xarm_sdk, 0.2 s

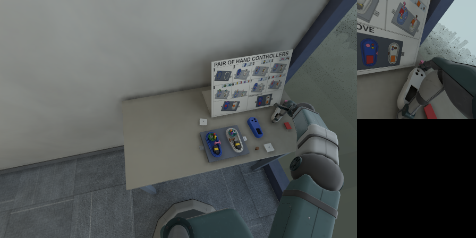R 609 568 15, -5 12 -99, 82 58 3, 96, tips 15 -21 119, 21 112 121, 4 112 123. Base. Head 77 60. Camera -45 238 764, 11 48 -87, 98 -22 0
arm.set_servo_cartesian([609.2, 568.1, 14.8, 178.1, -7.3, 125.5])
arm.set_gripper_position(850)
arm.move_thumb(15.4, -20.8, 118.8)
arm.move_index(21.0, 112.2, 120.9)
arm.move_middle(4.2, 111.9, 122.6)
base.move(0.0, 0.0, 0.0)
head.move(77.3, 60.2)

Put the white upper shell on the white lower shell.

arm.set_servo_cartesian([609.1, 568.0, 14.1, 178.2, -7.5, 125.6])
arm.move_thumb(15.4, -17.9, 119.6)
arm.move_index(21.0, 109.8, 122.0)
arm.move_middle(4.2, 111.9, 121.6)
base.move(-0.1, 0.0, 0.0)
